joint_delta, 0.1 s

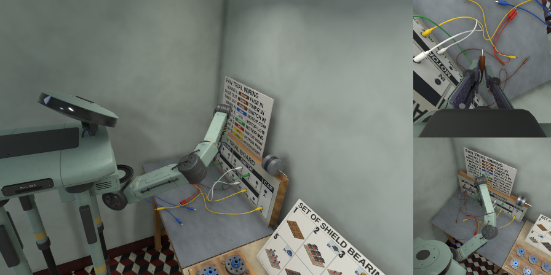R joints 37 118 -75 77 -61 115 -10, 718 52 210, -12 -4 -99, -86 51 8, 11. Torso joints 529. Base. Camera 185 -874 867, 40 79 -46, 90 -42 7

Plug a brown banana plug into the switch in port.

R499511493507489500301489
